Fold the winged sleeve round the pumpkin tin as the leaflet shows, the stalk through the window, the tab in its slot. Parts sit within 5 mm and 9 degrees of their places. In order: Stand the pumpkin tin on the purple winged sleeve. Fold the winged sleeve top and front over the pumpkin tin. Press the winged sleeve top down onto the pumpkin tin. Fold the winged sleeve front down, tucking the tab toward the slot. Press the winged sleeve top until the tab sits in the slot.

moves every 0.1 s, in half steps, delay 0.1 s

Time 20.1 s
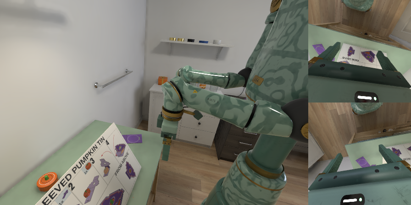C526 R543598413500600500477500403110e616540404 L521595344500600501478501403110e583537304

hold
R490486502500498504500 L487484500500500504500
R476466504502496510500 L465462503502498510500
R463450507502496514500 L445442502502496514500
R456440507502494519500 L432428502503496517500
R451432509503492521500 L427422504504496520500
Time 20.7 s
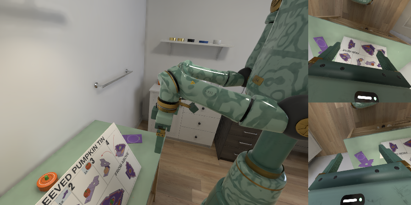C526 R537590414491600501480499402110e615539404 L512585344492600502480500402110e580536305

R448428510503492521500 L424418505503496521500
R446426509503494521500 L424418505503498521500
R447426508503492521500 L425418503504498520500
R447426508502492523500 L425418503504496520500e450472502
R449426508502492523500 L425418503503496521500
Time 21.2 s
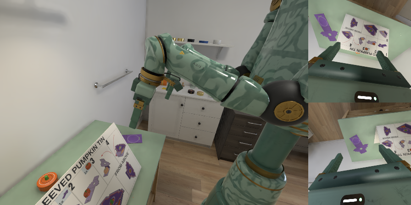C526 R523570416471596502488499401110e609538405 L491563345473596505482500402110e569530308

R451428509503494521500e472490520 L426420501501496521500
R453432510504494520500 L429422503504496520500
R458440508503494517500 L436430504503496517500
R466450506501494516500 L448442501502498514500
R479466503501496512500 L467460499501498512500
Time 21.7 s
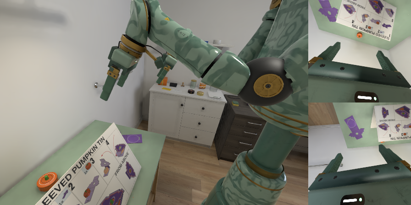C526 R511553419455589502494500400110e601535409 L473544346458591506486500401110e556520309

R493486501 L487482500
R500496500
hold
hold
hold
B500498502
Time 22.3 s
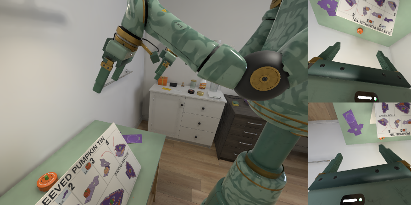C526 R508548419450587502496500400110e600534410 L469539346453588506487500401110e553518309

B499496505
L502498501 B498494507
B498492509
B497490511
B497488513
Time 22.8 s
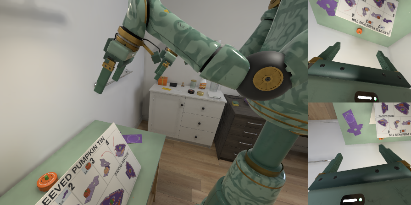C526 R508548419450587501497500400110e600534412 L470539346453588505488500401110e555518310

B497486515
B496484518
B495482520
B495481522
B495479524
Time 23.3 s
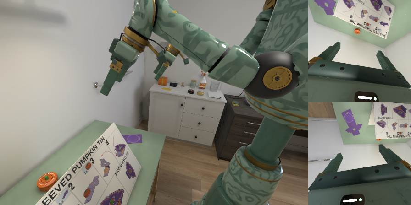C526 R507548419450587498504500400110e599534418 L474539343453588502495500400110e561518314

B495477526
B494475527
B493473529
B493471532
B493470533
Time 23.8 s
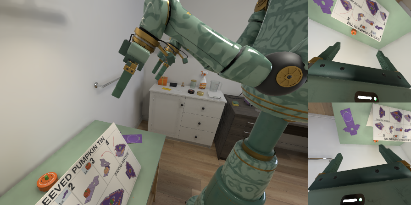C526 R506549419451587494513500401110e598534427 L480539341453588498504500400110e571518319

B493469535
B493467537
B492465538
B492464540
B492463541
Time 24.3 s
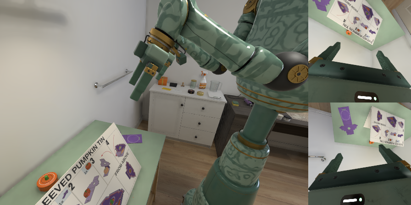C526 R505548419452587487526500403110e594534440 L490539338454588492517500402110e582518329

B491461542
B491460544
B491459546
B491458547
B490457548
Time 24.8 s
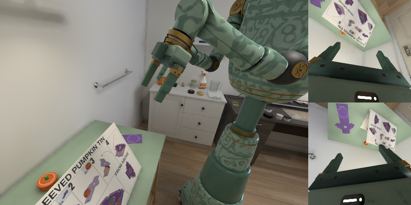C526 R504548419455587479541500409110e588534454 L502539336456588484533500406110e594518343

B490456549
B490455550
B490454550
B490453551
B490453552
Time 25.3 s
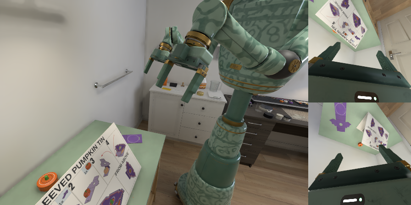C526 R502548418460587470559500420110e578534468 L517539337460588475552500415110e605518361

B490453553
B490452553
B489451553
B489451554
B490451554
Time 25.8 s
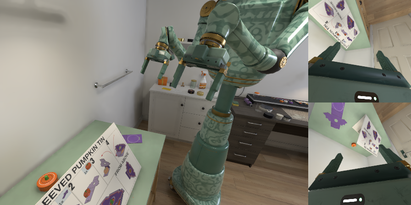C526 R500548417466587464573500432110e565534482 L530539340465588468567500426110e613518382

B490451555
B490451555
B489450555
B489451554
B490451554
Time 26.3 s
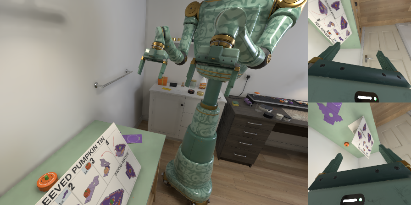C526 R498548415475587457587500450110e548534492 L545539347473588461582500443110e617518405

B490451554
B489451553
B489452553
B490453553
B490453552
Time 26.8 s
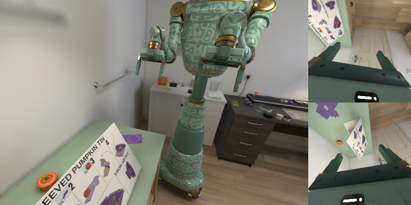C526 R497548414485587452595500469110e530534499 L557539356482588457592500461110e615518428

B490453551
B490454550
B490455550
B491457549
B491457547
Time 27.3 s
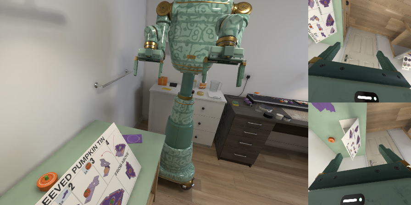C526 R496548412494587450599500489110e512534502 L566539367491588454598500480110e609518448

B491458546
B491460545
B491461544
B491461542
B492463541
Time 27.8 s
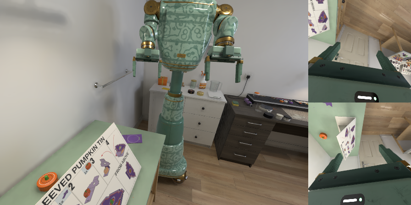C526 R496548410503587450600500506110e496534501 L573539378499588453600500497110e601518466

B492465539
B492466538
B492467536
B493469534
B493470533
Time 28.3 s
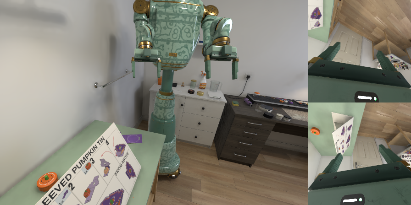C526 R496548408511587451598500521110e482534499 L577539389506588453599500512110e591518479

B493472531
B494474529
B495476527
B495477525
B495479523
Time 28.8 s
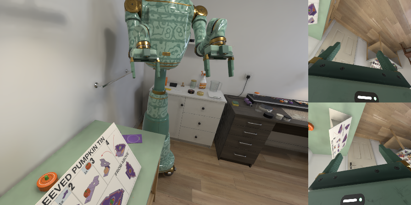C526 R496548407516587453595500532110e472534495 L578539397512588454597500524110e582518489

B495481521
B495483519
B496485517
B497487515
B497489513
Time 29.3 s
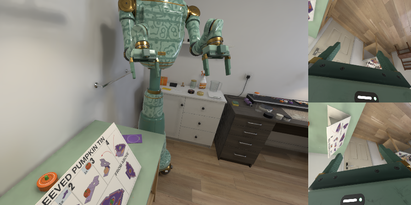C526 R496548406520587454592500540110e465534492 L579539403515588455595500531110e576518494

B498490510
B498492508
B498495506
B499497504
hold
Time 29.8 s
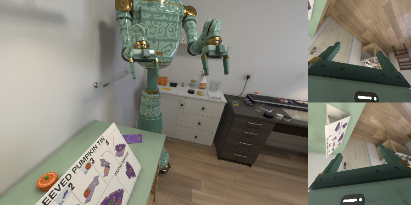C526 R496549406522587455590500543110e462534491 L579539405517588456594500535110e573518497

hold
hold
hold
hold
hold
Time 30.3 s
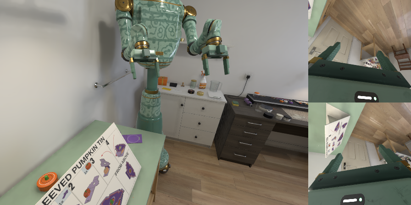C526 R497548406522587455590500543110e461534491 L580539406517588456594500535110e572518497

hold
R473496487498508499500 L496496509500502500500
R444494473497514501500 L489492517500506500500
R425494463496518500500 L483490521502508501500
R414492458496522500500 L482488522502510501500
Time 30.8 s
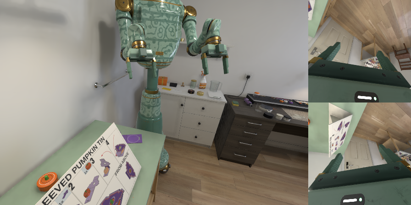C526 R493548404520586454592500540110e459534489 L579538407516588456594500534110e572519498

R408490455496526500500 L481488526502510501500
R409490453495526502500 L479488530502510501500
R411492454493524501500 L480486532502512501500
R408492455493524501500 L479486534503514499500
R406490456495526502500 L477484533503514499500
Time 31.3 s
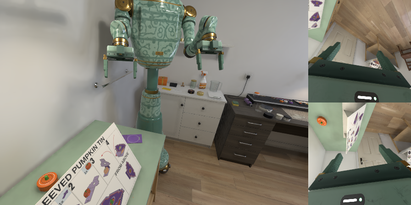C526 R469546392509584447598502519110e451532484 L574535414511589455597500525110e568523502

R406490456496526500500 L475484532502512501500
R408490455494524499500 L479488530502510501500
R408490455493524501500 L481488526502510501500
R408490457495524502500e460476472 L483490525503510499500
R408490457495526502500e461472470 L485490522502508501500e486504506
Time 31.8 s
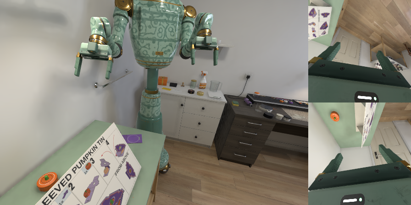C526 R441543378495581442600502493110e442528477 L568531423506589455599500512110e561526506

R408490457493526501500 L489492519502506501500e494502504
R408490455493524501500 L490494515502506501500e496502503
R408490455495524502500 L494496508e497500501
R409490458495524502500 L498498504e498500499
R413490459495524502500 Le501500498
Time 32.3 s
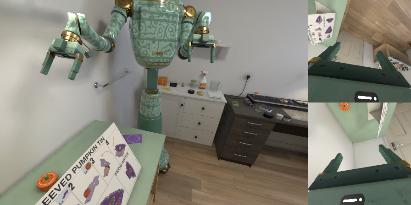C526 R415541366480578441595501470110e432518467 L565529428503590456600500506110e559527507

R417490461495522502500
R427490467495520502500
R443492474496516500500
R470494488
R492496498
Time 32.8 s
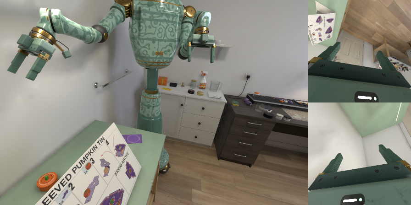C526 R395539356469576443588500452110e426505458 L564529428503590456600500506110e559527507

R502498501499500502500
hold
R502500501
hold
R500504500 L500504500
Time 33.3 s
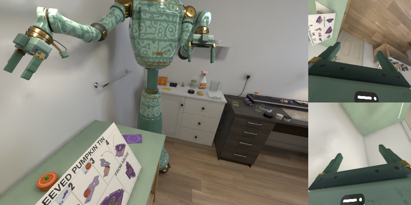C526 R393539355467576443587500451110e426504457 L565529428503590456600500506110e559527507

R500510500e503510499 L499510502e498510499
R502518501e504522500 L499518502e496520498
R502526501e504532500 L500528500e496528498
R500532500e503536499 L500534500e499534497
R500542500e503542499 L499542502e502542501
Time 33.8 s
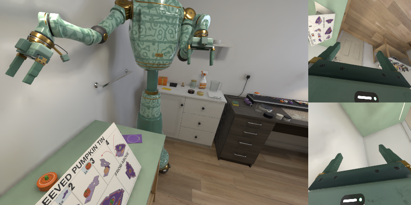C526 R393543355468576443587500451110e426508457 L564533428503590456600500506110e559531507

R499548502e504544500 L501546503e504544502
R499550502e504544500 L502550501e506544505
R500544500e503540499 L502544501e504542502
R502542501e503542499 L500542500e502542501
R502540501e502542501 L499540502e500540500
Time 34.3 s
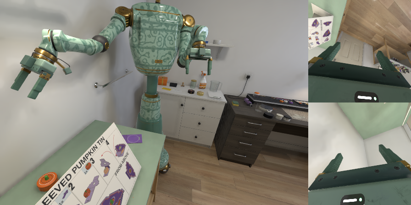C526 R393556355467576443587500451110e427520457 L565546428503590456600500506110e560543508

R499538502e500540500 L499538502e498540499
R499538502e501540498 L500538500e498540499
R499538502e503542499 L502538501e499540497
R502538501e503542499 L501540503e501540498
R502538501e503542499 L499540502e498540499
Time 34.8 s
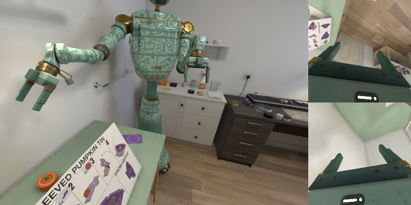C526 R393566355468576443587500451110e428531457 L564556428503590456600500506110e560554508

R500538500e503542499 L500538500e499538497
R499540502e501542498 L500540500e501540498
R500538500e501542498 L500540500e501540498
R500538500e501542498 L501538503e504540497
R500540500e503544499 L501540503e508542497
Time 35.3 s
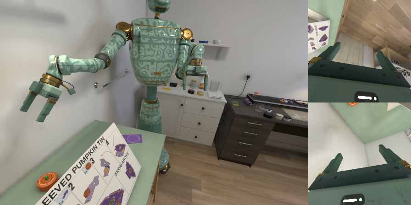C526 R393577355467576443587500451110e428543457 L564567428503590456600500506110e560565508

R499540502e503546499 L500540500e508542497
R501540503e503546499 L500540500e508542497
R502542501e503544499 L500540500e510542498
R500538500e501542498 L499538502e505540498
R500536500e501542498 L501538503e501540498
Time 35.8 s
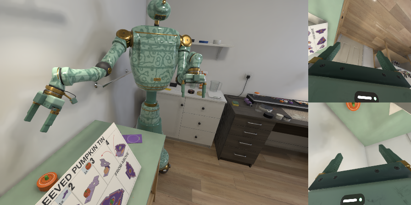C526 R393589355467576443587500451110e429555457 L564579428503590456600500506110e562577508

R499538502e503544499 L500538500e499540497
R499538502e503544499 L500538500e497540496
R502538501e503544499 L500538500e497540496
R502538501e504544497 L501538503e499540497
R500540500e504544497 L501540503e499542497
